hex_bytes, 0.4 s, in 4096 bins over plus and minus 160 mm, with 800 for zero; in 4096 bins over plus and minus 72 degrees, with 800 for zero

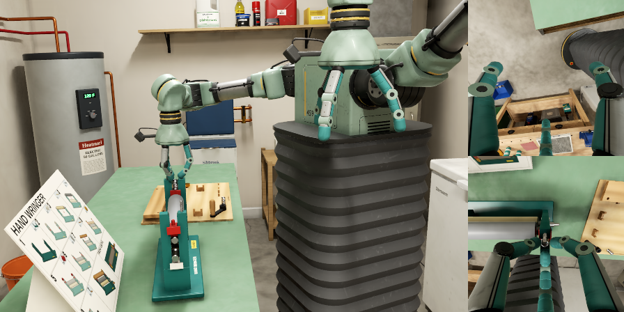R -182 321 1196, 0 100 0, 39 0 92, 18, tips 0 -18 146, 15 8 146, -15 7 145. L 182 113 700, 0 100 0, -37 0 93, 142, tips 0 82 147, 71 -41 147, -71 -41 147. Base. Camera 539, -1 22 97, 100 3 0

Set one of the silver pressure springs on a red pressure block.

8128566847FD7FF813CC78007CE80D83C82A8097CC82D80F800800800800800800000800800800800800800800800800800800800
